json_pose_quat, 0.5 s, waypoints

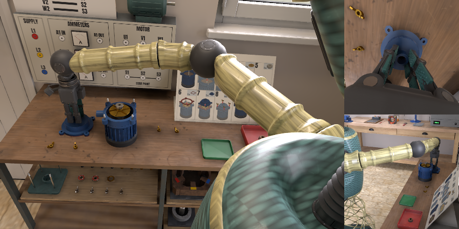R 823 267 56, 0 0 -100, 93 -37 0, 27. Base. Camera -17 257 693, 71 -35 -62, -38 -92 7
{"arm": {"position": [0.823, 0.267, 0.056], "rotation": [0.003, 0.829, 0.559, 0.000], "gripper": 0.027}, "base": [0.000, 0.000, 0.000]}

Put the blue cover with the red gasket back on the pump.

{"arm": {"position": [0.823, 0.267, 0.079], "gripper": 0.000}}
